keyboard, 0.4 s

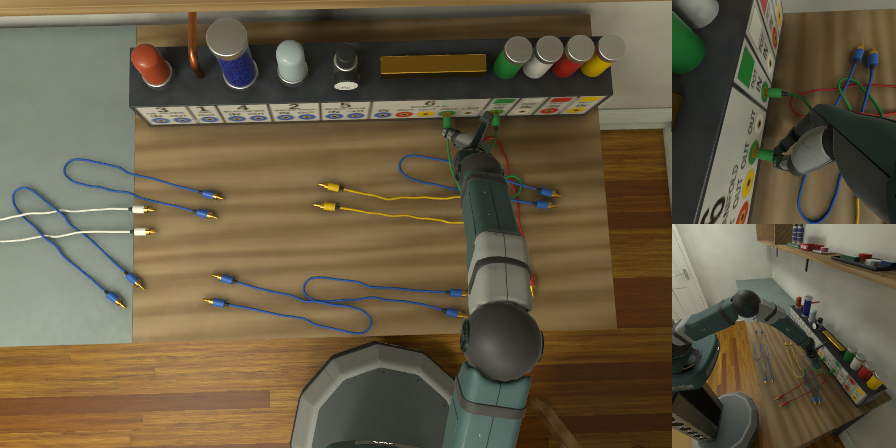R 243 1225 349, -47 61 64, 73 68 -12, 0, tips 10 38 124, 18 52 126, 6 44 71. Base. Camera 1276, 1 99 13, 100 -1 0

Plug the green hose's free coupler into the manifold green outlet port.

> a1 r1 w7 thumb -1 -7 4 index -1 6 4 middle 0 0 -4
